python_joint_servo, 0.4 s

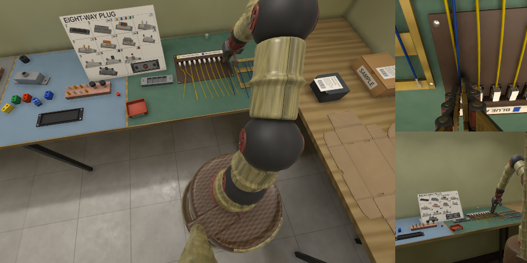R joints 32 11 37 86 18 19 -28, 635 -342 31, 44 -16 -88, 34 94 0, 1. Torso joints 29. Base. Camera 30 159 737, 37 -20 -91, -47 -88 0
arm.servo_j([0.557, 0.198, 0.639, 1.503, 0.321, 0.334, -0.494])
arm.gripper.move(0.001)
torso.move(0.029)
base.move(0.000, 0.000, 0.000)

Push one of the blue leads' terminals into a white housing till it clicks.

arm.servo_j([0.558, 0.199, 0.640, 1.503, 0.320, 0.336, -0.493])
arm.gripper.move(0.005)
